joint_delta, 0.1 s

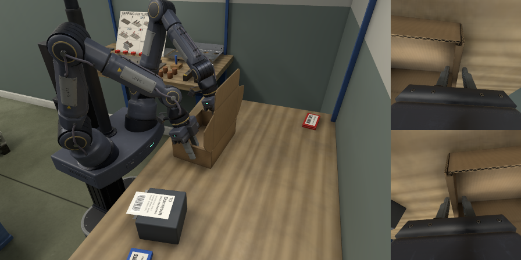R joints -45 28 -18 109 -32 38 51, 462 -45 889, 38 0 -93, 0 100 0, 30. L joints -19 14 -10 116 -36 35 34, 461 192 889, 37 1 -93, -1 100 0, 30. Torso joints 409. Base. Camera 805 -650 1471, -40 72 -57, 88 47 -3

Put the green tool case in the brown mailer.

R496458518462522579462506 L496447520457541592452500 B500500500
